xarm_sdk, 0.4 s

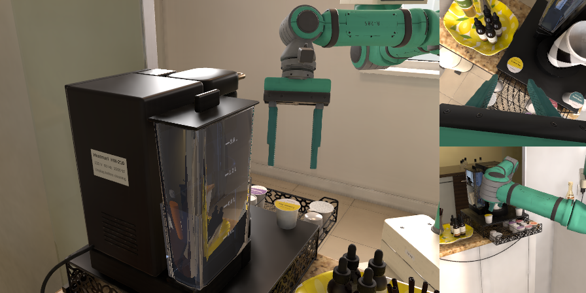R 557 544 188, 15 36 -92, 92 -39 0, 71. Camera 844 1225 490, -19 -92 -35, -98 20 -1
arm.set_servo_cartesian([556.7, 544.1, 188.5, 179.9, -23.1, 67.0])
arm.set_gripper_position(475)

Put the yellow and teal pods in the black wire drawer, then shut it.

arm.set_servo_cartesian([570.7, 574.1, 166.7, 180.0, -24.9, 66.4])
